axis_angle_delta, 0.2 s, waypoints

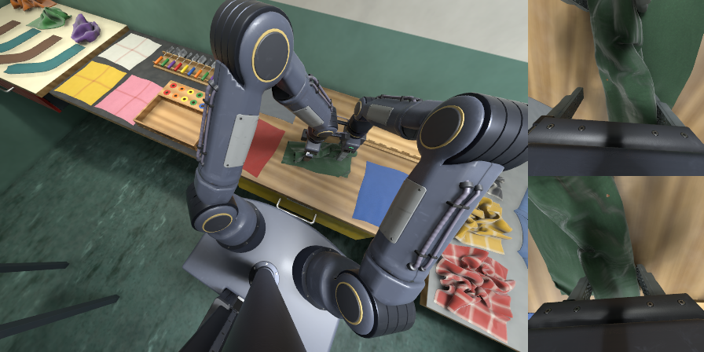R 516 -48 836, 0 0 -100, 97 24 0, 66. L 465 69 850, 27 7 -96, -93 -22 -28, 105. Base. Head 30 66. Camera 25 30 1463, 35 20 -92, 50 -87 0

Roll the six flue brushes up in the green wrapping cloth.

right position: 0.0 0.0 0.0; rotation: -0.05 -0.21 -0.98 0.1
left position: 0.3 0.1 -0.8; rotation: -0.22 0.98 0.00 6.9
base: 0.0 0.0 0.0
